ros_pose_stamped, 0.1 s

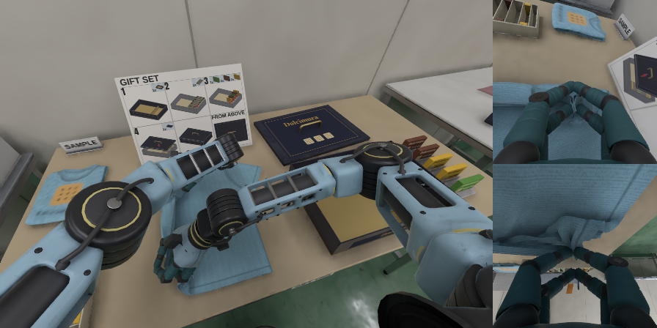R 332 102 55, 0 69 -73, -100 1 0, 0, tips 18 -11 128, 19 5 126, -19 5 127, -19 -5 127. L 584 66 62, 30 73 -61, 95 -17 26, 0, tips 19 3 130, 19 -5 132, -19 -9 128, -19 8 128. Base. Head -17 46. Camera 131 -25 552, 66 -21 -72, -30 -95 0
right_pose: {position: {x: 0.3325, y: 0.1022, z: 0.0547}, orientation: {x: -0.654, y: 0.659, z: 0.262, w: 0.262}}
right_gripper: {position: 0.0000}
right_thumb: {thumb_x: 0.0183, thumb_y: -0.0106, thumb_z: 0.1278}
right_index: {index_x: 0.0186, index_y: 0.0053, index_z: 0.1262}
right_middle: {middle_x: -0.0186, middle_y: 0.0047, middle_z: 0.1268}
right_ring: {ring_x: -0.0186, ring_y: -0.0048, ring_z: 0.1268}
left_pose: {position: {x: 0.5840, y: 0.0660, z: 0.0618}, orientation: {x: -0.653, y: -0.616, z: -0.401, w: 0.181}}
left_gripper: {position: 0.0000}
left_thumb: {thumb_x: 0.0186, thumb_y: 0.0034, thumb_z: 0.1305}
left_index: {index_x: 0.0186, index_y: -0.0053, index_z: 0.1323}
left_middle: {middle_x: -0.0186, middle_y: -0.0087, middle_z: 0.1284}
left_ring: {ring_x: -0.0186, ring_y: 0.0084, ring_z: 0.1284}
base: {forward: 0.0000, left: 0.0000, turn_left: 0.000}
head: {pan: -0.303, tilt: 0.805}

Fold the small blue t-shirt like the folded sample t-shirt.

right_pose: {position: {x: 0.3324, y: 0.1016, z: 0.0545}, orientation: {x: -0.654, y: 0.659, z: 0.262, w: 0.262}}
right_thumb: {thumb_x: 0.0183, thumb_y: 0.0124, thumb_z: 0.1145}
right_index: {index_x: 0.0186, index_y: -0.0242, index_z: 0.1046}
right_middle: {middle_x: -0.0186, middle_y: -0.0253, middle_z: 0.1043}
right_ring: {ring_x: -0.0186, ring_y: 0.0253, ring_z: 0.1042}
left_pose: {position: {x: 0.5842, y: 0.0647, z: 0.0613}, orientation: {x: -0.656, y: -0.615, z: -0.399, w: 0.179}}
left_thumb: {thumb_x: 0.0186, thumb_y: -0.0252, thumb_z: 0.1095}
left_index: {index_x: 0.0186, index_y: 0.0374, index_z: 0.0934}
left_middle: {middle_x: -0.0186, middle_y: 0.0264, middle_z: 0.1016}
left_ring: {ring_x: -0.0186, ring_y: -0.0266, ring_z: 0.1014}
base: {forward: 0.0001, left: 0.0000, turn_left: 0.000}
